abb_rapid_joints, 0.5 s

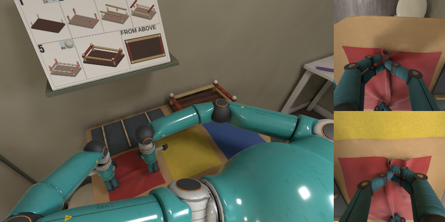R joints 123 -10 -76 58 -92 87 91, 353 273 16, 1 0 -100, -100 -3 -1, 0, tips 0 0 143, 12 11 145, -12 11 145. L joints 79 120 -74 126 -81 61 30, 350 442 16, 1 0 -100, 100 3 1, 0, tips 0 -2 140, 12 -21 145, -12 -16 144. Torso joints 379. Base. Camera -29 322 719, 68 -24 -69, -36 -93 -3
T_ROB_R: MoveAbsJ [122.7,-9.6,-76.3,57.6,-91.9,87.1,91.0], vmax, fine, tool0;
T_ROB_R: g_MoveTo 0.0;
T_ROB_R: Set_thumb [0.0,0.0,143.5];
T_ROB_R: Set_index [11.5,11.5,145.5];
T_ROB_R: Set_middle [-11.5,10.6,145.4];
T_ROB_L: MoveAbsJ [79.3,119.5,-73.6,126.3,-81.5,61.5,29.6], vmax, fine, tool0;
T_ROB_L: g_MoveTo 0.1;
T_ROB_L: Set_thumb [0.0,-1.7,140.5];
T_ROB_L: Set_index [11.5,-21.4,144.9];
T_ROB_L: Set_middle [-11.5,-16.4,144.1];
Set_torso [379.0];
Set_base [0.0,0.0,0.0];

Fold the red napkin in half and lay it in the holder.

T_ROB_R: MoveAbsJ [122.6,-9.7,-76.4,57.4,-92.0,87.0,91.0], vmax, fine, tool0;
T_ROB_R: Set_thumb [0.0,8.0,138.7];
T_ROB_R: Set_index [11.5,3.9,142.5];
T_ROB_R: Set_middle [-11.5,2.5,142.2];
T_ROB_L: MoveAbsJ [79.2,119.5,-73.6,126.2,-81.5,61.3,29.5], vmax, fine, tool0;
T_ROB_L: g_MoveTo 0.0;
T_ROB_L: Set_thumb [0.0,-7.3,139.4];
T_ROB_L: Set_index [11.5,-14.9,143.6];
T_ROB_L: Set_middle [-11.5,-10.5,143.2];
Set_base [-0.1,0.0,0.0];
